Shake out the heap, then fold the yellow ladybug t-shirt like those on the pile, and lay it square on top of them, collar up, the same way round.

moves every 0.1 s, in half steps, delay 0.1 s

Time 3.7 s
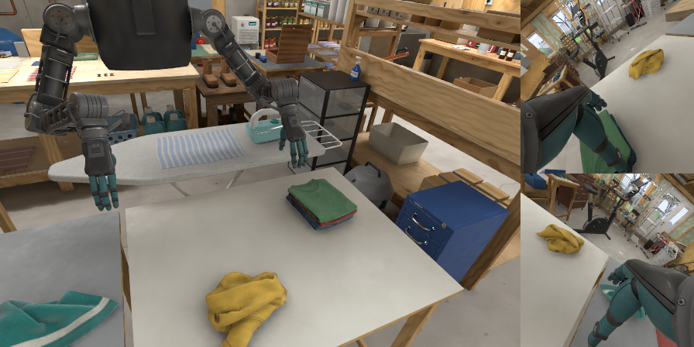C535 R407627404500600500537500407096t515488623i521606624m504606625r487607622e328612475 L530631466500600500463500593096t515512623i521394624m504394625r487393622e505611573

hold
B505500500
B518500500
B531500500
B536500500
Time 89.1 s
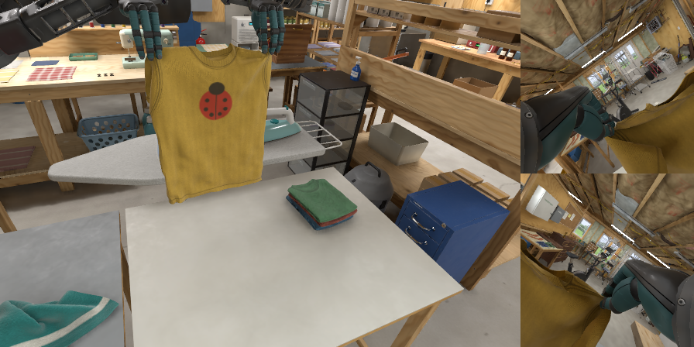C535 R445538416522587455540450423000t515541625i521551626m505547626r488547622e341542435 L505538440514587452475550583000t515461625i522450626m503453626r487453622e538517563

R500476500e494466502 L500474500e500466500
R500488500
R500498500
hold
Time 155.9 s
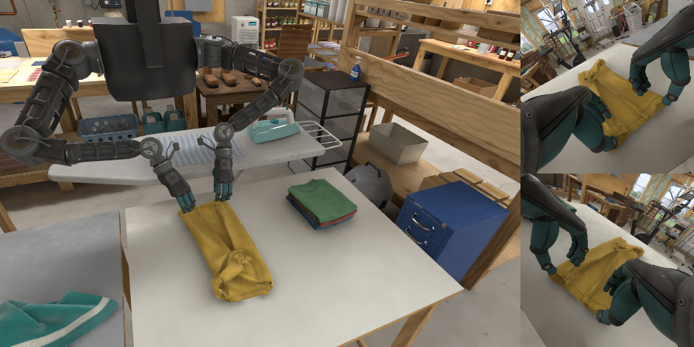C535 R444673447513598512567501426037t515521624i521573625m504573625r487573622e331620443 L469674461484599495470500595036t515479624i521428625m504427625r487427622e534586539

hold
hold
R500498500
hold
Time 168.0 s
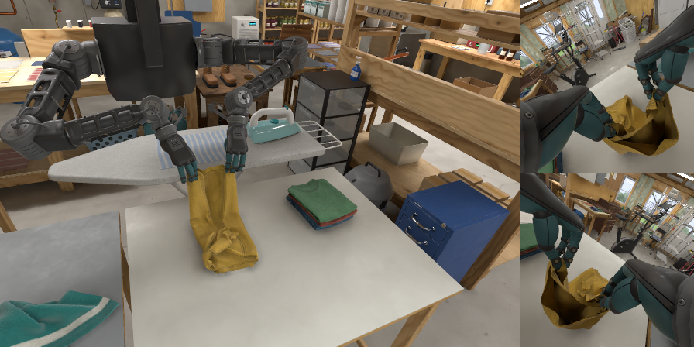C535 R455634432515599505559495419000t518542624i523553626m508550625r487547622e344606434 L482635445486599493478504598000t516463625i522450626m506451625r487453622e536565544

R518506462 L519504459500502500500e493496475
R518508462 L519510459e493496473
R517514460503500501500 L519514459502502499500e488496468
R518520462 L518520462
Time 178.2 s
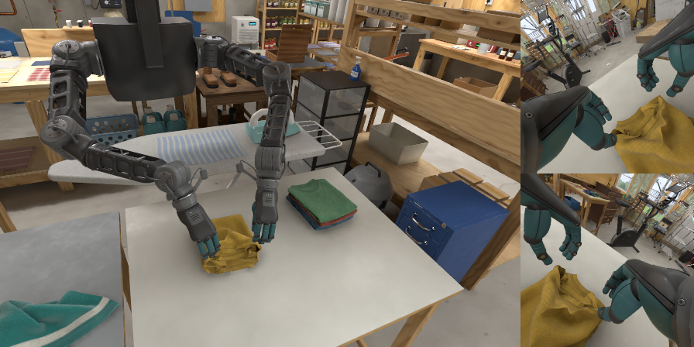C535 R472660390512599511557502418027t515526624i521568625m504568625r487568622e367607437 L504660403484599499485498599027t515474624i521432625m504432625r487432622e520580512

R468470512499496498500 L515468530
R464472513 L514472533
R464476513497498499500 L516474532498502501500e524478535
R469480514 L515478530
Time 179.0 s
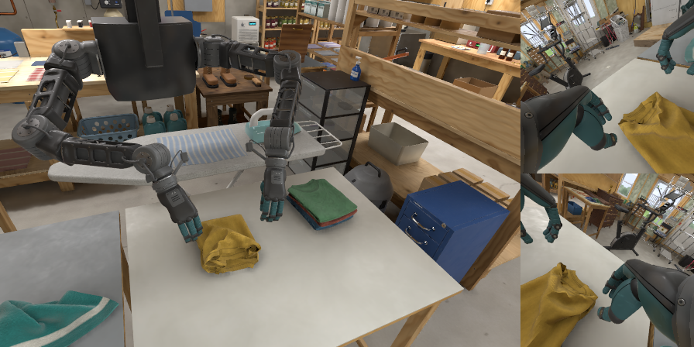C535 R460649395513599510560500420027t515526624i521568625m504568625r487568622e351606434 L510650415484599498488500599027t515474624i521432625m504432625r487432622e529573526

L500500500
hold
Rt500496500i500504500m500504500r500504500 Lt500504500i500496500m500497500r500496500
R504504498501500502500t500492500i500508500m500508500r500508500 L500506496502500499500t500508500i500492500m500492500r500492500
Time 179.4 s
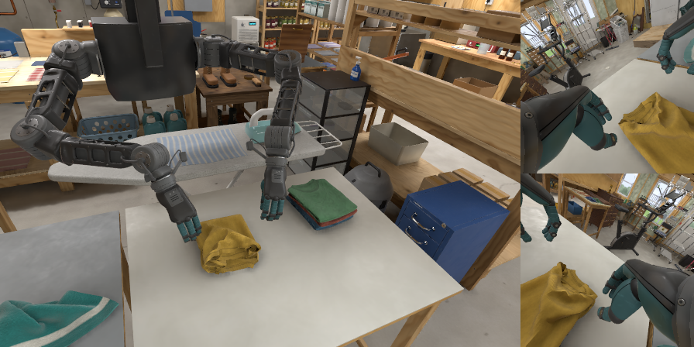C535 R460650395513599510560500420027t515526624i521568625m504568625r487568622e351606434 L510650415484599498488500599027t515474624i521432625m504432625r487432622e529573526

R509512496503500503500 L497512488504500500500
R516522491506502504500 L493522479507498501500
R522530486507502506500 L493532473512498502500
R530538483508502509500 L489540465513496501500
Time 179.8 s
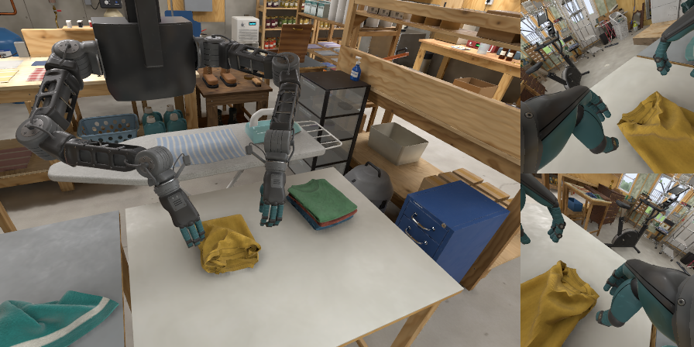C535 R463654393510599513559505420042t515519624i521575625m504575625r487576622e356606434 L509654412483599503487495599042t515482624i521424625m504424626r487424622e526576520

R533542481511504510500 L487544460515496500500
R534546479511504510500 L488548457515496500500
R534546479510504509500 L489550459515498500500
R531542482510504509500 L488546462515498500500
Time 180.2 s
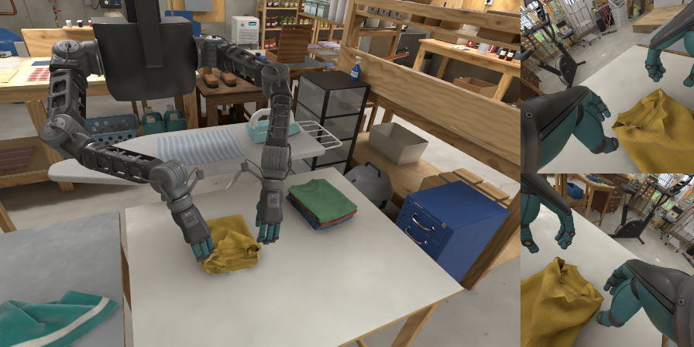C535 R468662390503598521557515419042t515518624i521576625m504576625r487576622e368606437 L507662404483598512485485598042t515482624i521424625m504424626r487424622e518581510

R528536484509502507500 L489540465513496501500
R521528484507502506500 L493530473509496500500
R515522489504502505500 L497522482506498499500
R508512494 L499512492
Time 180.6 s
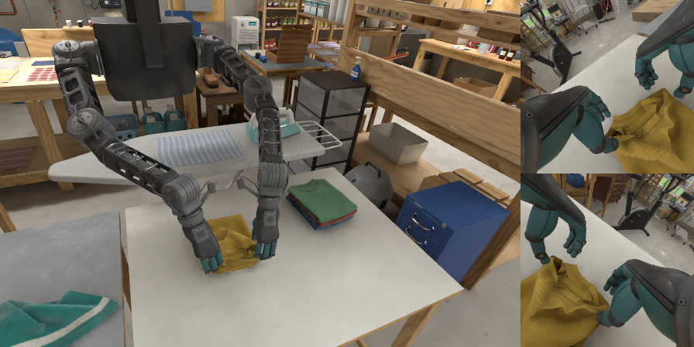C535 R474670387499596528555524420042t515518624i521576625m504576625r487576622e387602444 L504670398482596520483476596043t515482624i521424625m504424626r487424622e500591497

hold
L502500499
hold
hold
R500504500t500499500m500501500r500501500 L500502500t500504500i500497500m500497500r500497500
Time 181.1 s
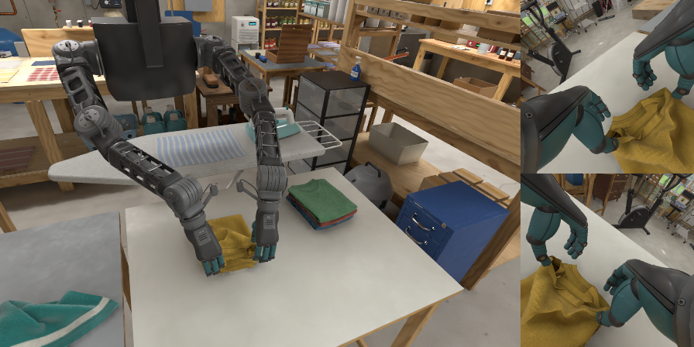C535 R474670387499596527554524420042t515518624i521576625m504576625r487576622e388601444 L504670398482596521483476596043t515482624i521424625m504424626r487424622e499591496

R498508501 L502506499
R499510503 L502512499t500503500
R498514501 L501514502
R498518501 L501518502
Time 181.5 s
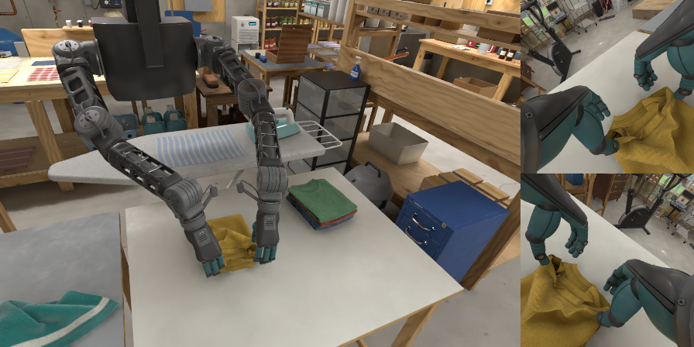C535 R474672387499596527554524419043t515518624i521576625m504576625r487577622e389602445 L505672397482596521483476596049t515485624i521422625m504421626r487421622e497593496

R499520503e507500501 L503520501
R499520503e507498501 L501522502
R497518499e510498502 L503520501
R500518500e511498506 L503518501
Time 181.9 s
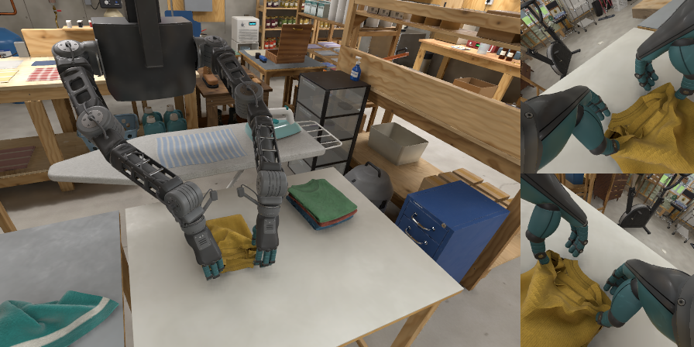C535 R474676387499596527554524419044t515518624i521576625m504576625r487577622e390602446 L505676398482596521483476596049t515485624i521422625m504421626r487421622e494596495

R500516500 L501516502
R498512501 L501512502502500499500
R499510503 L500508500
hold
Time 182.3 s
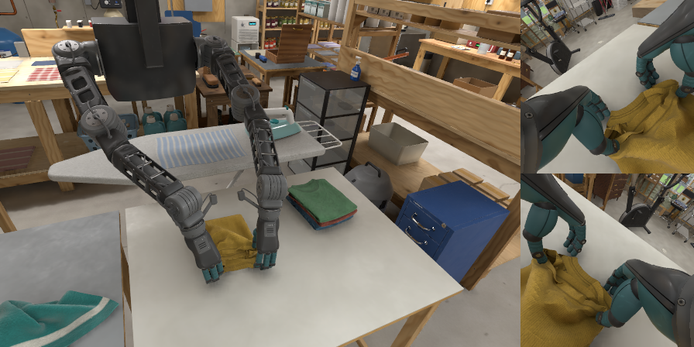C535 R474679388499596527554524419044t515518624i521576625m504576625r487577622e391602447 L505679398482596521483476596049t515485624i521422625m504421626r487421622e489598493

R500502500
hold
hold
Rt501500500
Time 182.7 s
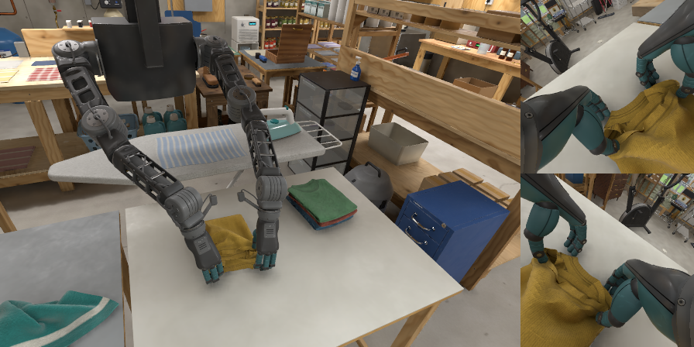C535 R474679387499596527554524419044t515518624i521576625m504576625r487577622e391602447 L505679398482596521483476596049t515485624i521422625m504421626r487421622e489598493

Rt500505500i500495500m500495500r500495500 Lt500494500i500505500m500506500r500505500
hold
Rt500505500i500495500m500495500r500495500 L500502500i500505500r500505500
R500502500t500504500i500495500m500495500r500494500 Lt500496500i500505500m500506500r500505500
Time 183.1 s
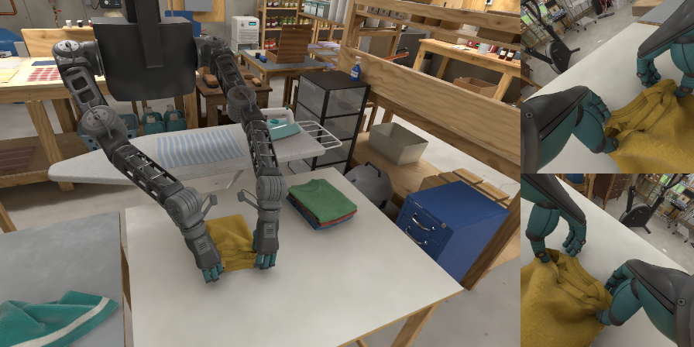C535 R474679388499596527554524419035t515522624i521571625m504572625r487572622e391602447 L505679398482596521483476596039t515480624i521426625m504427626r487426622e489598493

Rt500504500i500495500m500495500r500494500 L498504501t500496500i500505500r500505500
Rt500504500i500495500m500495500r500494500 Lt500496500i500505500m500506500r500505500
R498502501t500505500i500495500m500495500r500494500 L499502503t500496500i500505500m500506500r500505500
Rt500505500i500495500m500495500r500494500 L499502503498500501500t500496500i500505500m500506500r500505500
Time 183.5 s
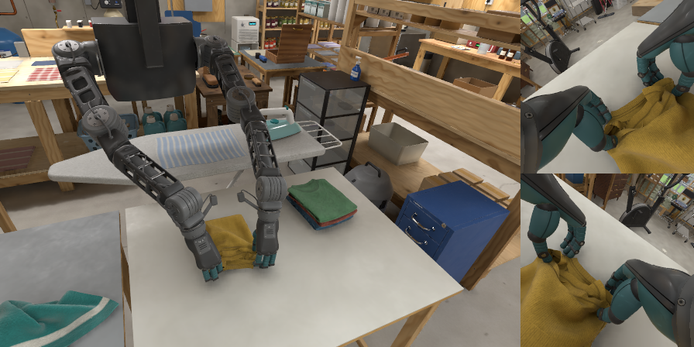C535 R474679388499596527554524419025t515525625i521565626m504565625r487564622e391602447 L505680398482596521483476596029t515477624i521432626m504434626r487432622e489598493

Rt500505500i500494500m500495500r500494500 Lt500495500i500506500m500506500r500505500
R501502502t500506500i500494500m500495500r500494500 Lt500495500i500506500m500506500r500505500
Rt500506500i500494500m500495500r500494500 L498502501t500495500i500506500m500506500r500505500
Rt500507500i500493500m500494500r500494500 Lt500495500i500506500m500506500r500505500
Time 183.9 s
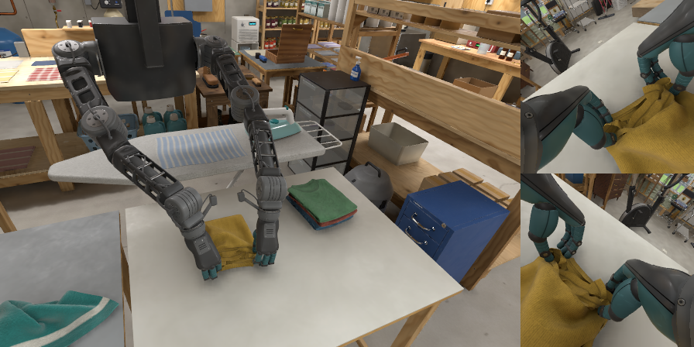C535 R473680388499596527554524419015t515529625i521559626m504560626r487557622e391603447 L505680398482596521483476596017t515472625i521439626m504441626r487438622e492598495

Rt500508499i500493499m500494499r500494500 L499504503t500495500i500506500m500506500r500505500
Rt500509499i500492499m500494499r500494500 Lt500494499i500506499m500507499r500505500
R498504501501502502500t500504499i500492499m500494500r500494499 L497504503t500493499i500507499m500507499r500506500
Rm500494500 Li500506499m500507499r500506500
